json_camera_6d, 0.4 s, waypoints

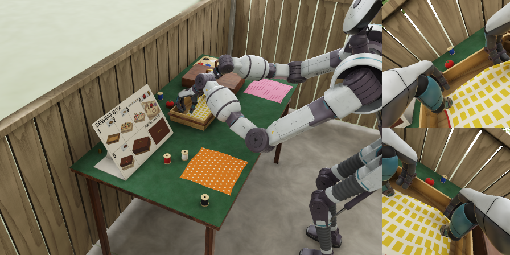R 78 -194 2181, -3 84 55, -89 -27 37, 25, tips 21 35 153, 30 80 155, 6 81 155. L -22 -103 2055, -1 81 58, 89 27 -36, 26, tips 21 -35 153, 30 -81 155, 6 -83 155. Base. Camera 1158, 1 -81 -58
{"right": {"position": [0.078, -0.194, 2.181], "rotation": [-0.454, 0.478, -0.752, -0.891, -0.268, 0.367], "gripper": 0.025, "thumb": [0.021, 0.035, 0.153], "index": [0.030, 0.080, 0.155], "middle": [0.006, 0.081, 0.155]}, "left": {"position": [-0.022, -0.103, 2.055], "rotation": [0.447, -0.519, 0.728, 0.894, 0.266, -0.360], "gripper": 0.026, "thumb": [0.021, -0.035, 0.153], "index": [0.030, -0.081, 0.155], "middle": [0.006, -0.083, 0.155]}, "base": [0.000, 0.000, 0.000]}

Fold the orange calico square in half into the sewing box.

{"right": {"position": [0.078, -0.219, 2.168], "rotation": [-0.454, 0.481, -0.750, -0.891, -0.261, 0.372], "gripper": 0.028, "thumb": [0.021, 0.033, 0.153], "index": [0.030, 0.082, 0.155], "middle": [0.006, 0.082, 0.155]}, "left": {"position": [-0.017, -0.124, 2.036], "rotation": [0.448, -0.520, 0.727, 0.894, 0.264, -0.362], "gripper": 0.029, "thumb": [0.021, -0.033, 0.153], "index": [0.030, -0.083, 0.155], "middle": [0.005, -0.084, 0.154]}, "base": [0.000, 0.000, 0.000]}
